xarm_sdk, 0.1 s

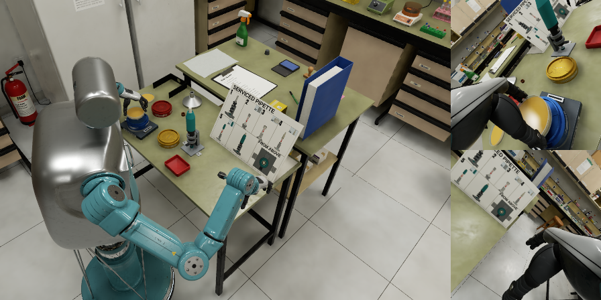R 550 -199 207, 0 0 -100, 92 39 0, 96, tips 15 -12 123, 21 106 124, 4 106 125. L 216 525 114, 0 0 -100, -100 -10 0, 83, tips 14 4 125, 21 -95 127, 4 -93 125. Base. Camera 169 -858 1226, 25 65 -72, 95 -32 4
right.set_servo_cartesian([549.9, -198.6, 206.7, 179.9, 0.1, 112.9])
right.set_gripper_position(850)
right.move_thumb(15.0, -12.0, 123.1)
right.move_index(21.2, 105.6, 124.3)
right.move_middle(4.1, 106.3, 125.3)
left.set_servo_cartesian([216.4, 524.5, 113.7, 179.9, 0.1, -84.5])
left.set_gripper_position(733)
left.move_thumb(14.1, 3.9, 124.7)
left.move_index(21.3, -94.7, 127.3)
left.move_middle(4.2, -93.2, 125.5)
base.move(0.0, 0.0, 0.0)

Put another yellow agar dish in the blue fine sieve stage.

right.set_servo_cartesian([549.7, -198.3, 206.9, 179.9, 0.1, 112.9])
left.set_servo_cartesian([217.5, 521.8, 102.5, 180.1, -0.1, -84.6])
left.set_gripper_position(601)
left.move_thumb(13.6, -8.2, 126.1)
left.move_index(20.9, -94.0, 127.4)
left.move_middle(4.2, -85.8, 125.1)
